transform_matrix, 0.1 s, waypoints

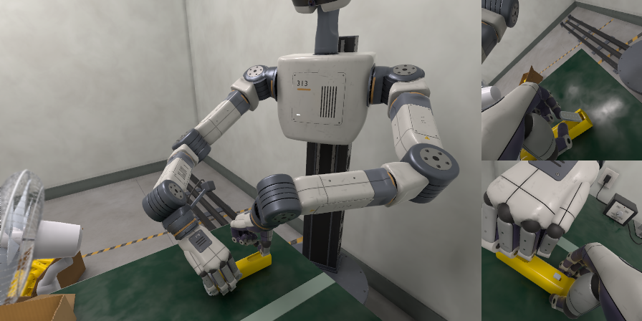R 612 -64 23, -22 14 -97, 34 94 6, 28, tips 14 23 124, 21 67 126, 4 65 125, -13 65 122, -28 65 109. L 536 -22 55, 0 0 -100, 54 84 0, 0, tips 18 -35 107, 18 -57 108, 6 -44 74, -10 -40 66, -21 -39 59. Base. Camera 1024 221 515, -80 -45 -39, -47 88 -5
right matrix: -0.913 0.342 -0.222 0.612 0.318 0.938 0.139 -0.064 0.256 0.056 -0.965 0.023; gripper: 0.028; thumb: 0.014 0.023 0.124; index: 0.021 0.067 0.126; middle: 0.004 0.065 0.125; ring: -0.013 0.065 0.122; little: -0.028 0.065 0.109
left matrix: -0.845 0.535 -0.001 0.536 0.535 0.845 -0.002 -0.022 0.000 -0.002 -1.000 0.055; gripper: 0.000; thumb: 0.018 -0.035 0.107; index: 0.018 -0.057 0.108; middle: 0.006 -0.044 0.074; ring: -0.010 -0.040 0.066; little: -0.021 -0.039 0.059
base: 0.000 0.000 0.000

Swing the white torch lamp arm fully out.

right matrix: -0.909 0.355 -0.220 0.612 0.331 0.933 0.138 -0.064 0.254 0.053 -0.966 0.024; gripper: 0.013; thumb: 0.014 0.050 0.116; index: 0.020 0.052 0.121; middle: 0.004 0.059 0.123; ring: -0.012 0.061 0.121; little: -0.028 0.064 0.109
left matrix: -0.845 0.536 -0.002 0.517 0.536 0.845 -0.003 -0.009 0.000 -0.003 -1.000 0.060; thumb: 0.018 -0.038 0.104; index: 0.019 -0.052 0.105; middle: 0.006 -0.044 0.071; ring: -0.010 -0.040 0.064; little: -0.021 -0.040 0.057
base: 0.000 0.001 -0.001
